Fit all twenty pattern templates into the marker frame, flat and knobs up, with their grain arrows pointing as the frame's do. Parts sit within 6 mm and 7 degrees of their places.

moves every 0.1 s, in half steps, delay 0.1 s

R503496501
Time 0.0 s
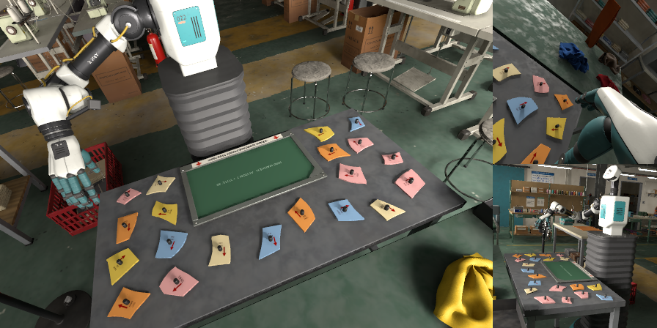C546 R385618356500600500533500406096t515488623i521606624m504606625r487607622l472604602e332593442

R503492501
R503478501e500482500
R504464499e504472502
R504458499e504466502
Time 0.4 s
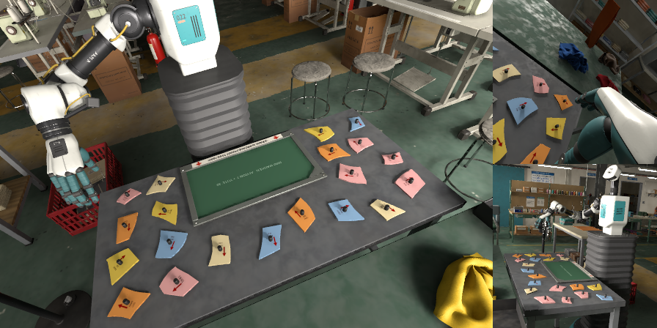C546 R385616356500600500533500406096t515488623i521606624m504606625r487607622l472604602e332592442

R503474501e502476503
R503490501
hold
hold
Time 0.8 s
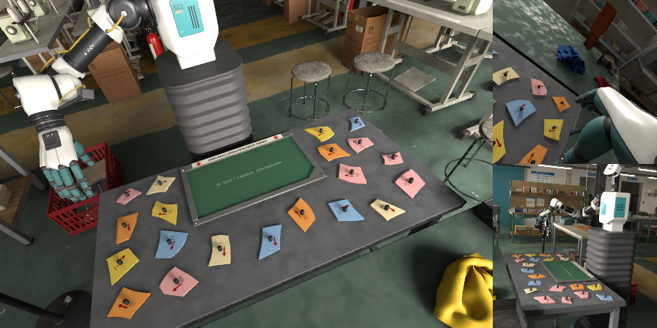C546 R385611356500600500533500406096t515488623i521606624m504606625r487607622l472604602e333587442

hold
hold
hold
Ri499500500m500496500
Ri497500500m500476497r500484501l500495502
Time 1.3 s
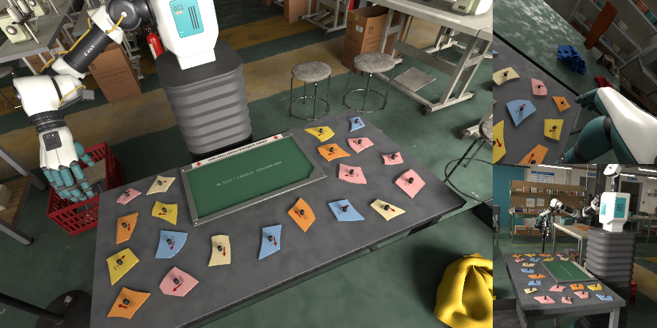C546 R385611356500600500533500406096t515488623i521606624m504606625r487607622l472604602e333587442

Ri496500500m501449480r500456492l502471507
Ri495500500m502445456r502438465l506442491
Rm502466457r503452448l507442463
Rm501488473r502479458l505467455
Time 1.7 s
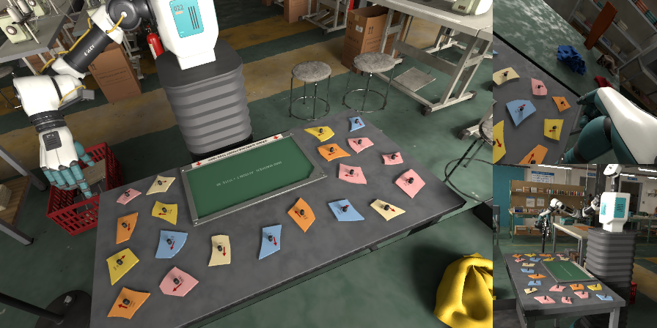C546 R385611356500600500533500406074t515488623i516605624m505549594r488549601l475557603e333587442

Rl501493467
Rm500499495r500500495l500500489
Rr500500498l501500498
Rr500500498l501500498
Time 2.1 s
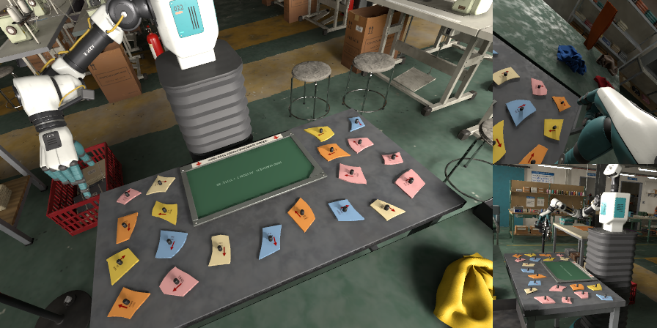C546 R385611356500600500533500406072t515488623i515605624m506544576r490540570l479538562e333587442

R503500501500498500500t500510502i500484502r500501497l500501497
R503508501500494500500t500512502i500483502
R498520501500486500500t500513501i500485501r500500498l500500499
R497532502500480500500t500510500i500489500
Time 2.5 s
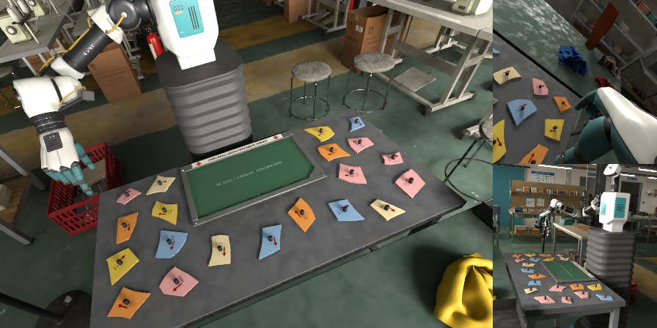C546 R385613356500600500536500407054t515498625i515590626m506544575r490540567l479539560e332587442

R495542503500474500500t500509500i500490500
R496550505500468500500t500510500i500489500
R493556504500466500500t500510500i500489500
R493558504500466500500t500509500i500495500
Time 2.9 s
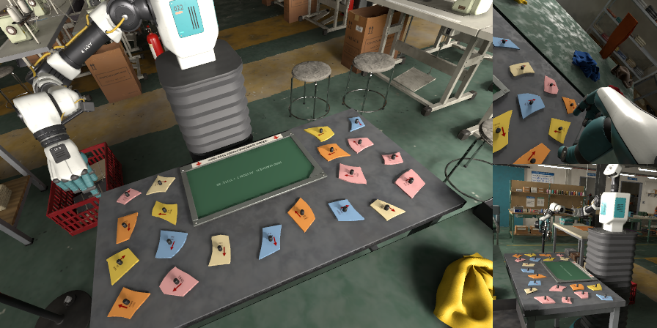C546 R383622357500600500554500416036t515510625i515578626m506544575r490540566l479539559e329583445

R495560506500466500500t500509500i500494500
R493562507500464500500t500509500
R491566508500464500500t500504499i500491498m500500499
R488568508498464501500t500503499i500499499m500500499
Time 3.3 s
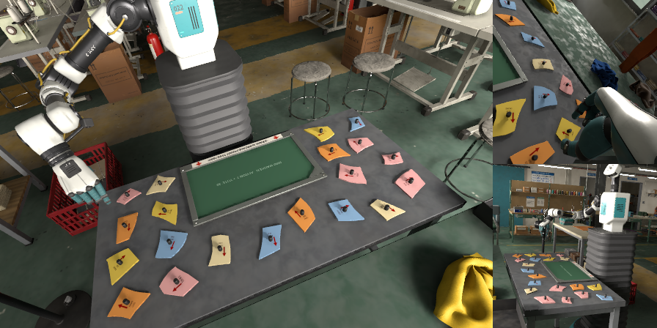C546 R381636358500600500573500432022t515521625i515571626m506544574r490540566l479539559e331589447

R490570510498464501500t500502500i500501500m501500500
R488566508500464500500m500500501
R488564511500464500500
R487562509500466500500
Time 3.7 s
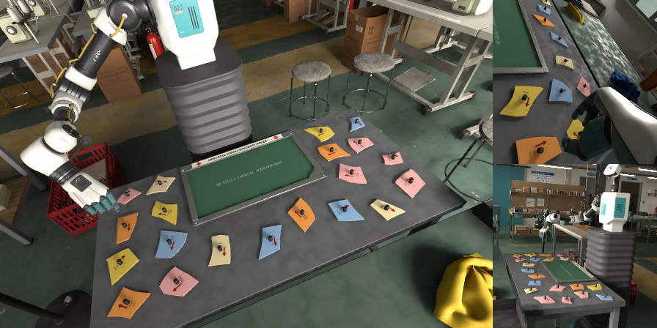C546 R378650359500600500588500452019t515523625i515570625m506544574r490540566l479539559e337598447

R487560509500466500500
R485558510500464500500
R488554511498466501500
R490550510498472501500
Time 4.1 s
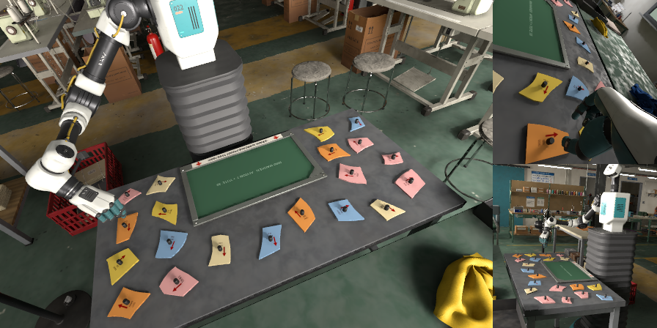C546 R375663361501600500597500476019t515523625i515570625m506544574r490540566l479539559e345605443

R490544507498478501500
R492536506501484502500
R496526505501490502500
hold
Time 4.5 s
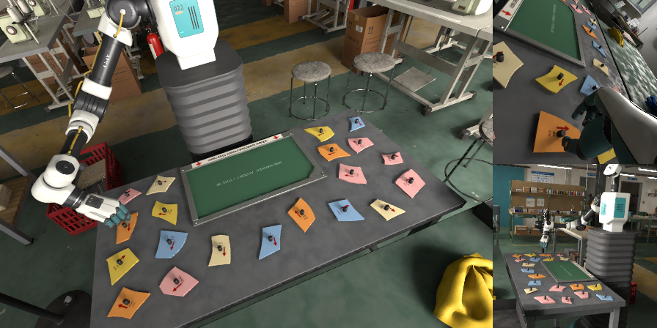C546 R373673362500600500599500490019t515523625i515570625m506544574r490540566l479539559e352609440

hold
R503496501
hold
hold
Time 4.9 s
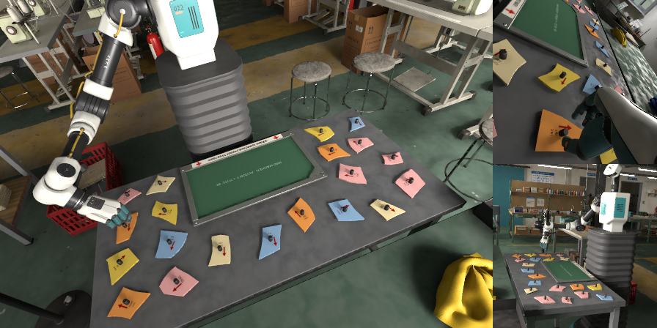C546 R373674363500600500600500491019t515523625i515570625m506544574r490540566l479539559e353609439

R500496500
R498496501
R498498501
R498498501
hold
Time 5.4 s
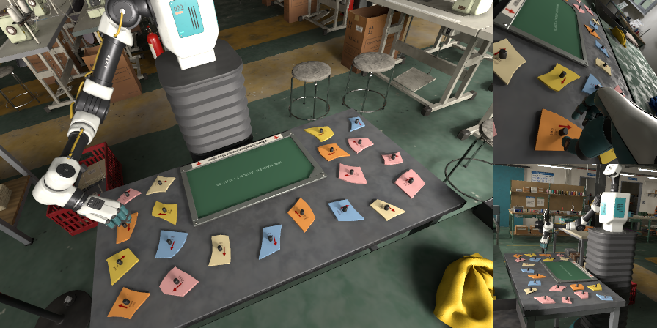C546 R373674362500600500600500491019t515523625i515570625m506544574r490540566l479539559e353609439

hold
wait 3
R502494503
hold
hold
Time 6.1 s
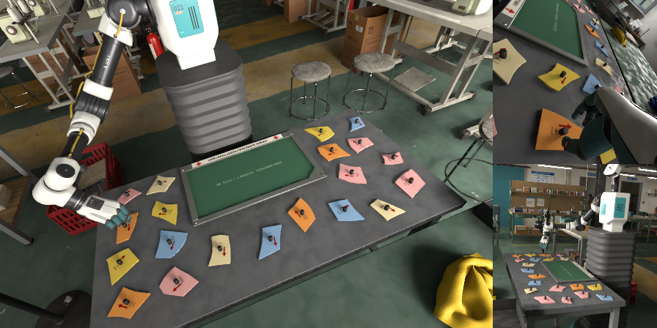C546 R372674362500600500600500491019t515523625i515570625m506544574r490540566l479539559e353609439

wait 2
R501496502499500498500
hold
R499498503
R501498502
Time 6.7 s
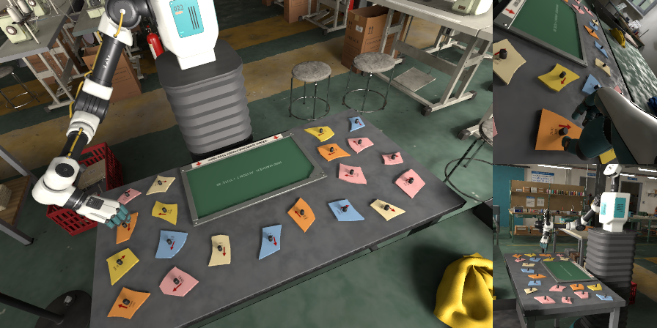C546 R372674362501600500600499491019t515523625i515570625m506544574r490540566l479539559e353609439

R501498502
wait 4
R503498501
hold
hold
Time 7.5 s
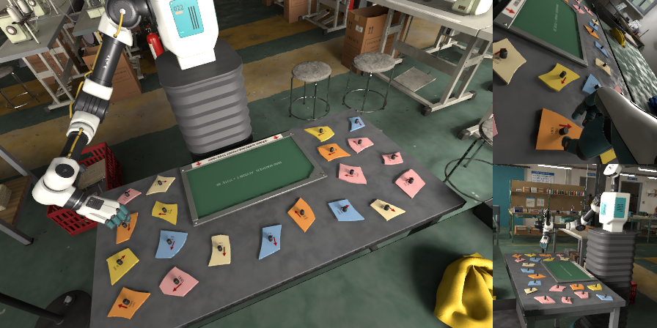C546 R372674362501600500600499491019t515523625i515570625m506544574r490540566l479539559e353609439

R501496502499500503500
hold
hold
hold
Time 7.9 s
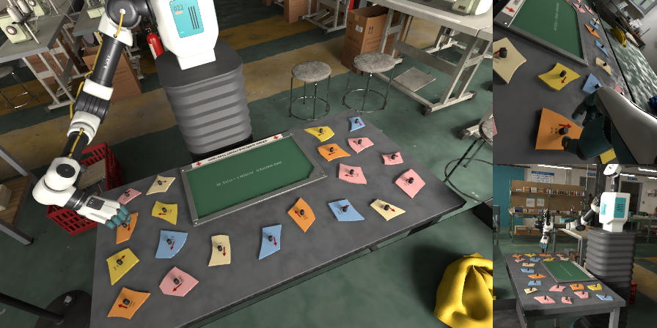C546 R372674362500600500600500491019t515523625i515570625m506544575r490540566l479539559e353609439

hold
R500496500502500499500
hold
hold
R502498503
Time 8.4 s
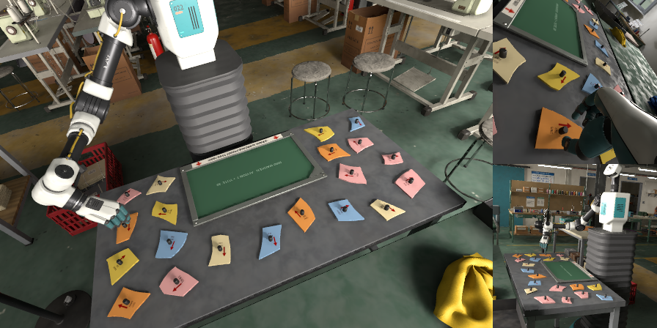C546 R372674362500600500600500491019t515523625i515570625m506544575r490540566l479539559e354609438

hold
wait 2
R502508503t500506500i500495500
R501520504
R501524504t500506500i500495500
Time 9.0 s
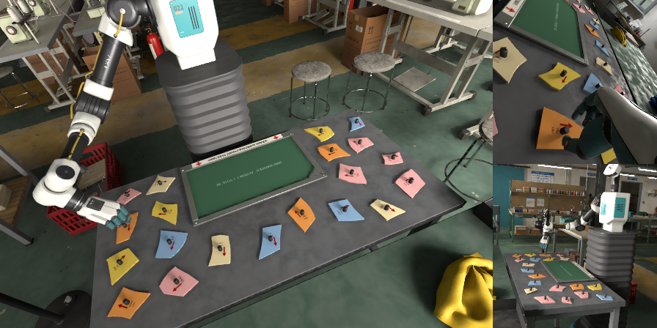C546 R372676362500600500600500491015t515526625i515568626m506544574r490540566l479539559e354609438

R502520503t500505500i500495500
Rt500505500i500495500
R501500502t499505500i500495500
R501496502t499506500i500494500
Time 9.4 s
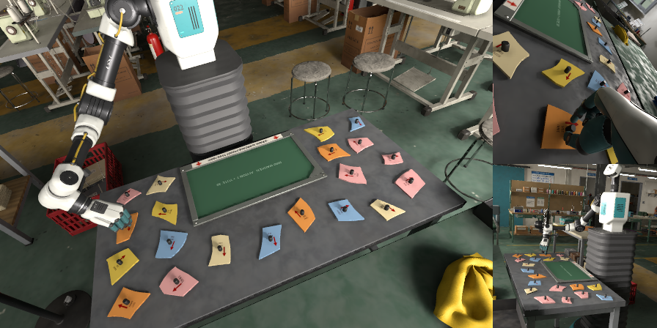C546 R372679363500600500600500491005t516532625i516562626m506544574r490540566l479539559e356611438

Rt499506500i500494500
Rt500502499i500498499
R501496502t501506498i501495498m500500498r500500499l500500499
R501484502t501508497i501493497m500500497r500500497l501500497
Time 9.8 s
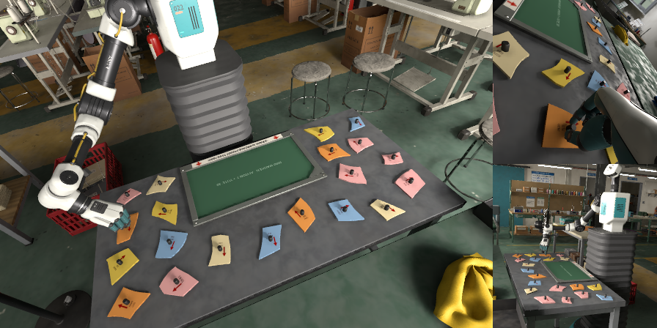C546 R372679363500600500600500491002t515535625i516559626m506544575r490540566l479539559e356611438

R504470502
R513458513m500500497r500500497l501500497
R527454525i501493498m500500497r500500497l500500498
R548454542m500500497l500500498
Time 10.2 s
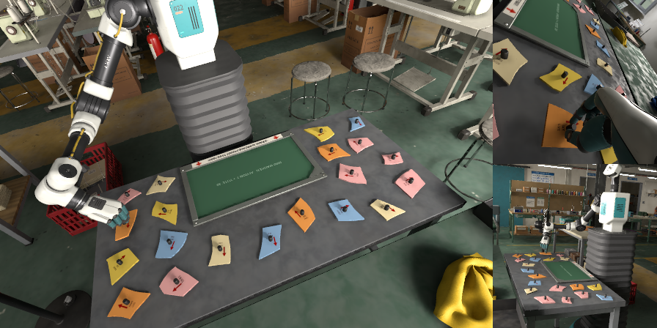C546 R374674364500600500600500491001t515536625i516559625m506544571r490540563l479539556e353610440

R564460555500498500500
R579476567m500500497r500501498l500501498
R590490576499498498500
R594498579499498498500
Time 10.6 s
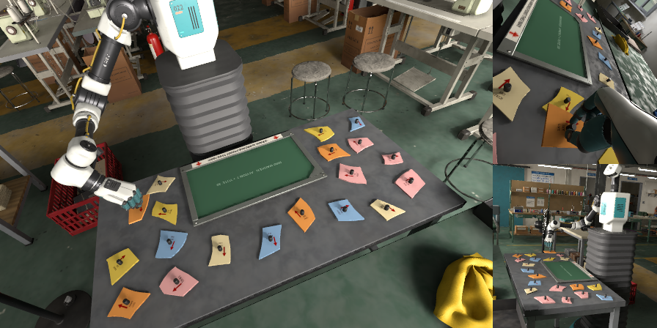C546 R387668376499600500600501492001t515536624i516559625m506544568r490540560l479540554e346609450

R594498579500496500500m500500498r500501499l500501499
R594498579
R594498579502498499500
R593498577502498499500
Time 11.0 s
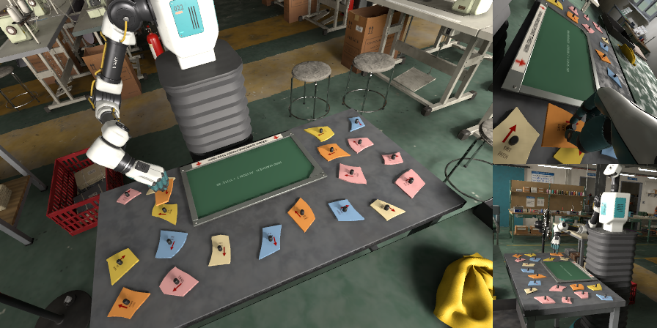C546 R406668392500600499600500493001t515536624i516559625m506544566r490541559l478541553e351618463

R590500576
R579510567500498500500
R567522556
R549530540
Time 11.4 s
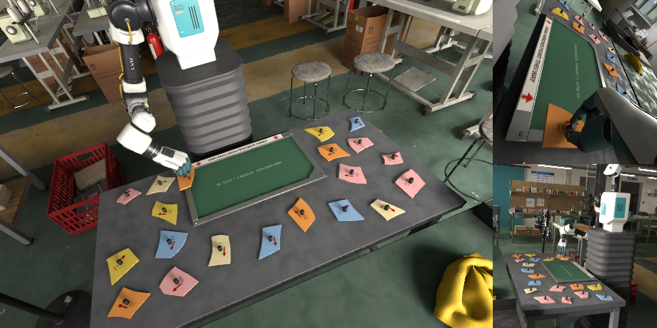C546 R423669407500600499600500495001t515536624i516559625m506544565r490541559l478541553e372629478

R531530525
R517520510500498500500
hold
hold
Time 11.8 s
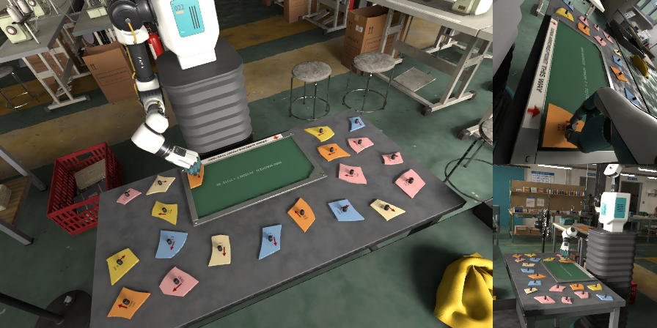C546 R429675411500600499600500495001t515536624i516559625m506544565r490541559l478541553e385632485

hold
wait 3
R502500499
hold
R502498499
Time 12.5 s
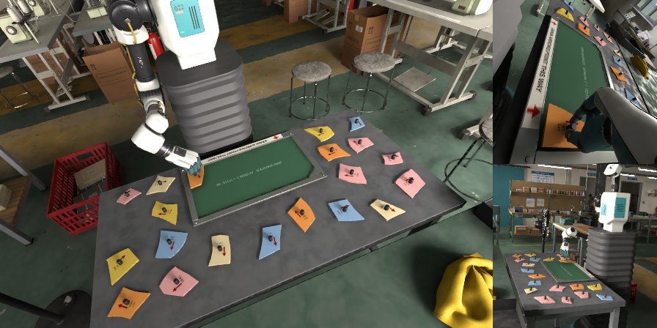C546 R429675411500600499600500496001t515536624i516559625m506544565r490541559l478541553e385632485

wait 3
R503500501
R501502502499500498500
R501506502
R501512502
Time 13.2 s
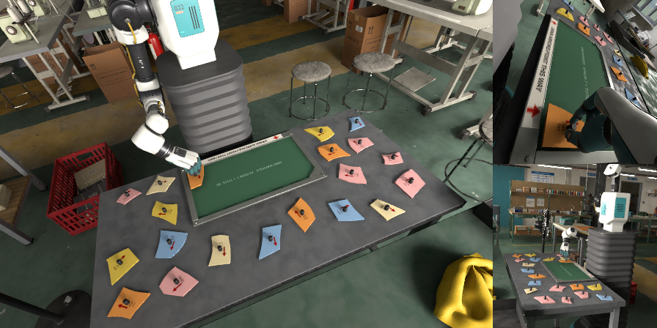C546 R429675411501600499600499496001t515536624i516559625m506544565r490541559l478541553e385632485

R500510500
R497504502
R495500503
R498502504
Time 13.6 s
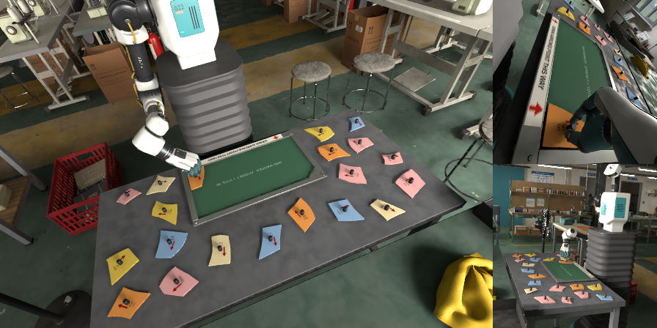C546 R428677411501600499600499496001t515536624i516559625m506544565r490541559l478541553e384632486

R499502503
hold
hold
hold
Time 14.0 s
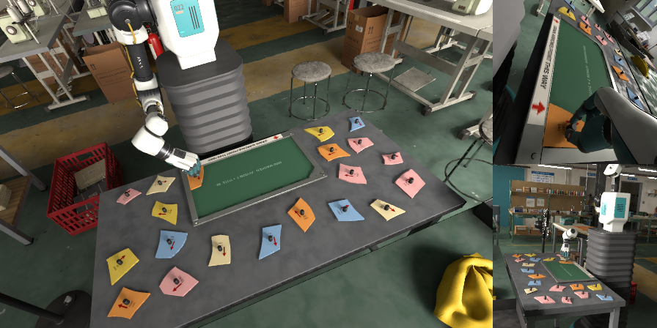C546 R427678412501600499600499496001t515536624i516559625m506544565r490541559l478541553e383632486

R502498499t500503499i500496499
R502496499t499500500i500499500
Rt500498500i500502500
R503496501t500496500i499504500
R503492501t500489500i499511500m500500502r500500502l500500502
R503484501t500489500m500498504r500499504
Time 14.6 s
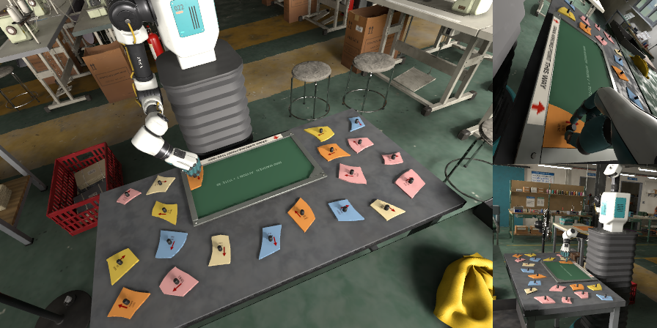C546 R427677412501600499600499496006t515532625i515562626m506544565r490541559l478541553e383632486

R502472499t500492500m500498504r500499504l501498503
R499464498500498500500t500497500i500502500m500498504r500499505l501498503
R485460496500492500500m500500502r500500502l500499504
R466460492500484500500m500500502r500500502
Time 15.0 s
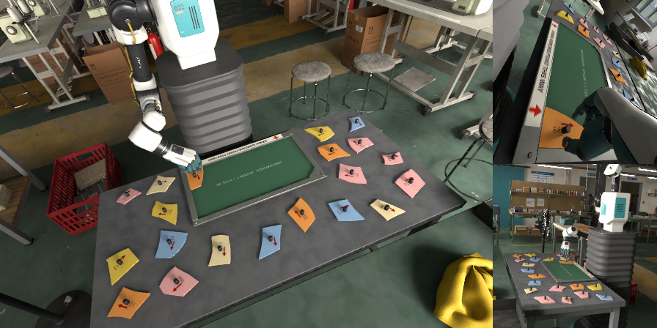C546 R427672412501600499600499497018t515523625i515571626m506542570r490540564l479539556e381632486

R438474484501472502500m500500502r500500501l500500502
R418488478501462502500m500500502
R397498473501454502500m500501502r500500501
R384498472500448500500
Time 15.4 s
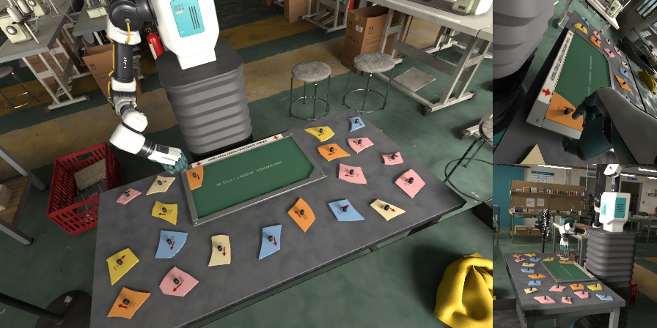C546 R413668409500600499598500518018t515523625i515571626m507542572r490540565l479539559e361625475

R378498469500444500500
R378496469503444501500m500501501
R379496471503444501500
R379498471501446502500
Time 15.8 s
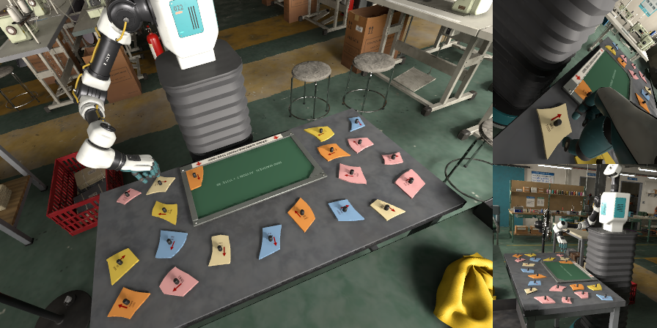C546 R387668402500600500584500555019t515523625i515571626m507543574r490540566l479539559e342609460

R395508474499452503500
R413520479499460503500
R441528487501472502500
R462530494501480502500
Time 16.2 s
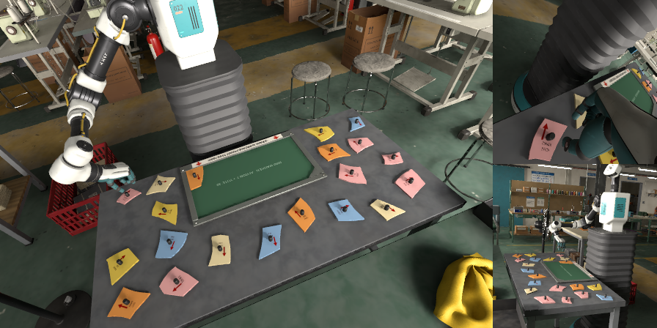C546 R366670397501600499563500578019t515523625i515571626m507543574r490540566l479539559e342606452

R484520498
hold
hold
hold
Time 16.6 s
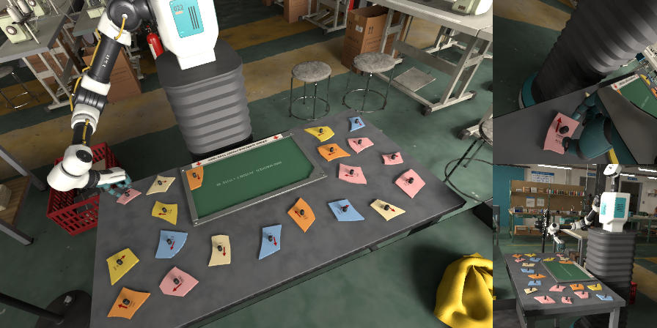C546 R363674396500600500558500582019t515523625i515571626m507543574r490540566l479539559e346609450

hold
R501510502t500506500i500493500
R501520502
R502524503t500506500i500493500
R501518502t501505500i501492500
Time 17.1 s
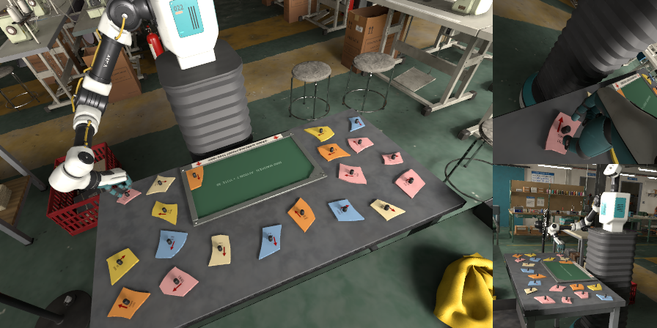C546 R363676396500600500558500582013t515527625i515566626m507543574r490540566l479539559e347610450

R503510501t500505500i501493500
R503502501t500505500i501492500
Rt500505500i501493500
Rt500502499i500496499
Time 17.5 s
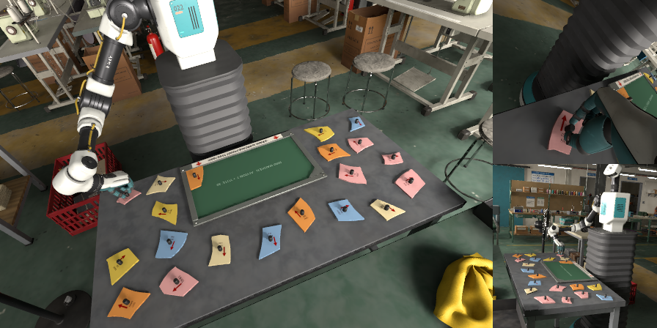C546 R363679396500600500558500582003t515532625i516558626m507543574r490540566l479539559e349612450

Rt500507498i501492497m500500498r500500498l500500499
R501496502t501508497i502492496m500500497r500500497l501500497
R501484502i501496497m500500497
R503470501m500500497r500500497
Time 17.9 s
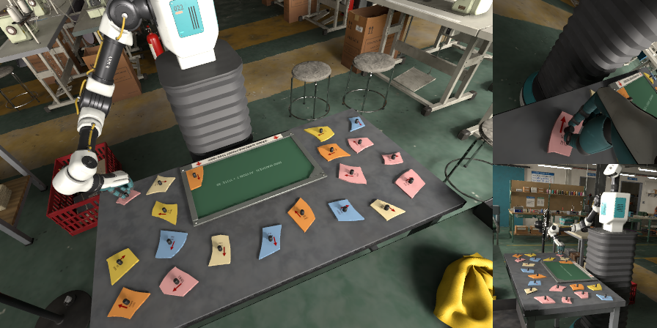C546 R363679397500600500558500582003t515531625i516555627m507543572r490540564l479539558e349612450

R502454499t501507498i501494497m500500497r500500497l500500498
R501448502
R501454502i501492498m500500497r500501498l500501498
R504468502
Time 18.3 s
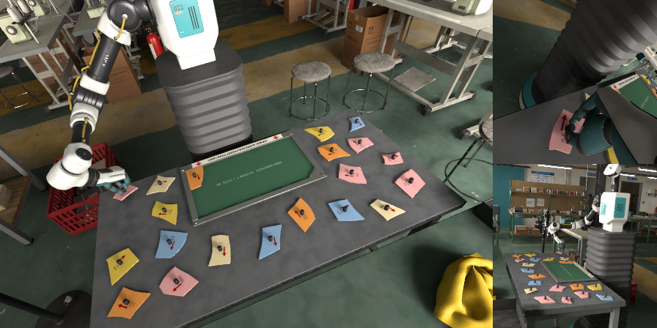C546 R363672396500600500558501582002t515534624i516557625m507543569r490540561l479539555e344607451

R503480501
Rm500501498r499501498l500501499
hold
R503498501
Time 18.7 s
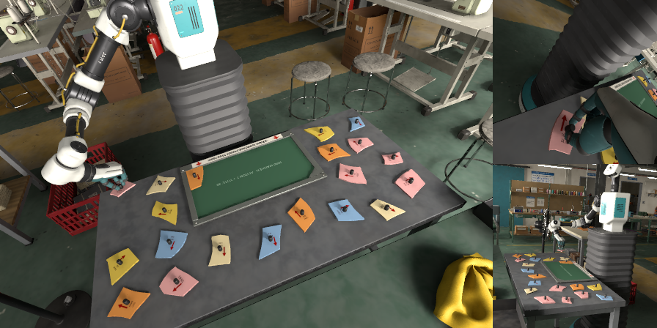C546 R363667397500600500558500582002t515533624i516557626m507544567r490541560l479540554e341604451

hold
B499500503
B497499513
B495498528
B492497543
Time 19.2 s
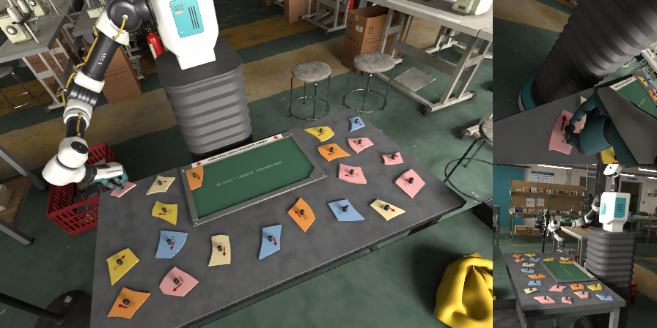C546 R364668396500600500556500583002t515533624i516557626m507545565r490541558l478541553e341604450

B490496554
B487494565
B486494571
B486494574
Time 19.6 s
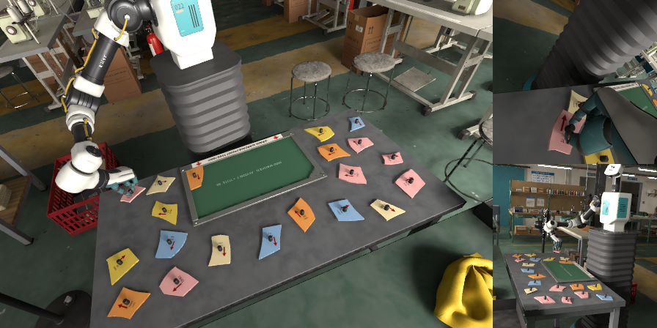C546 R377668389500600500543500590002t515533624i516557626m507545565r490541558l478541553e346604438

B486494575
B486494573
B488494566
B490495556
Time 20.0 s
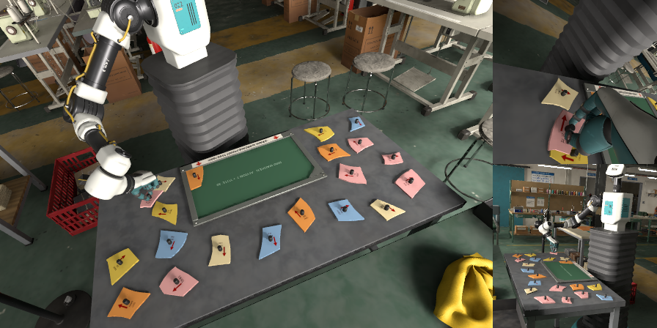C546 R396668382500600500523500597002t515533624i516557626m507545565r490541558l478541553e356604424

B492496544
B494498530
B497499515
hold
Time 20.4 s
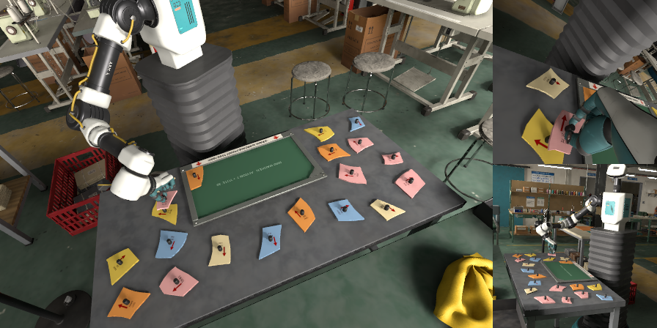C546 R409668380500600500510500600002t515533624i516557626m507545565r490541558l478541553e363604416

hold
hold
R507498500500510500500
R513496501500522500500
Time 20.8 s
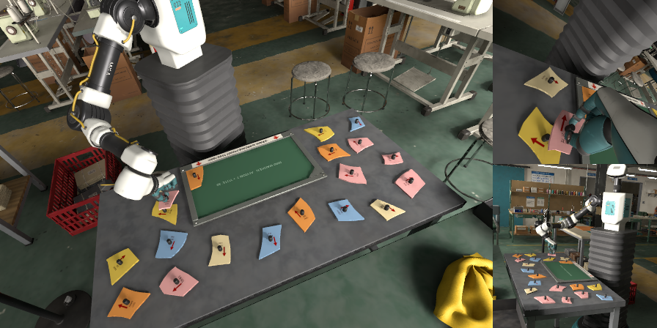C546 R410668380500600500509500600002t515533624i516557626m507545565r490541558l478541553e364604415

R521496503500536500500
R531496503500548500500
R537498501500560500500
R542496501499568498500
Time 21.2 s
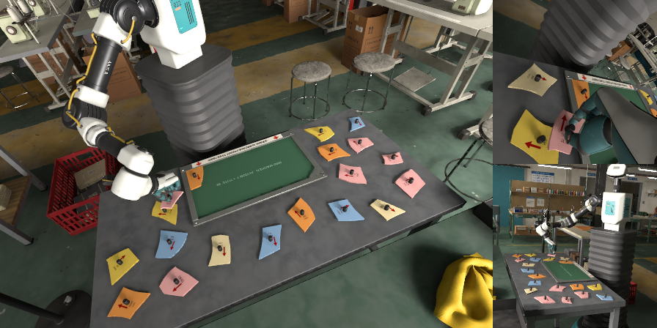C546 R414668380499600500532500595002t515533624i516557626m507545565r490541558l478541553e361602415

R543496502499574498500
R543496502499574498500
R544498501500572500500
R544498501499572498500
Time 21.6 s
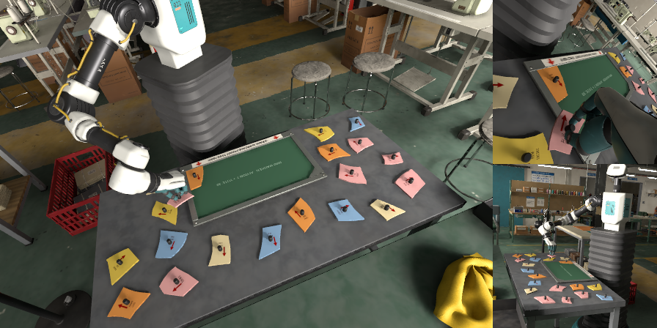C546 R422668380499600500574501568002t515533624i516557626m507545565r490541558l478541553e354596415

R546498500499574498500
R544498501499574498500
R544498501499572498500
R546498503499572498500
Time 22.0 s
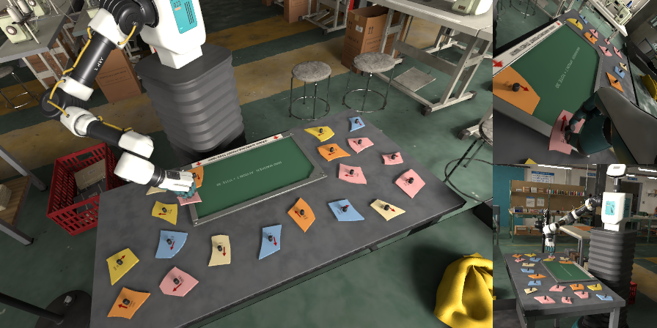C546 R431668380499600500597501522002t515533624i516557626m507545565r490541558l478541553e349594418

R546498503499572498500
R547496502497574499500
R546496500498574501500
R546498500498574501500
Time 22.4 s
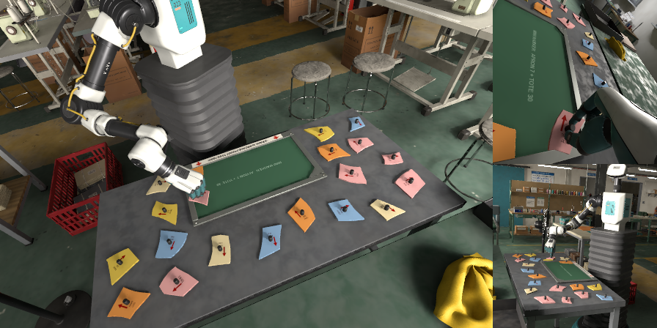C546 R440668380500600501596500472002t515533624i516557626m507545565r490541558l478541553e352608431

R545498499498574501500
R546498500498574501500
R544498501499574503500t502506499r500501500
R544502501499572503500
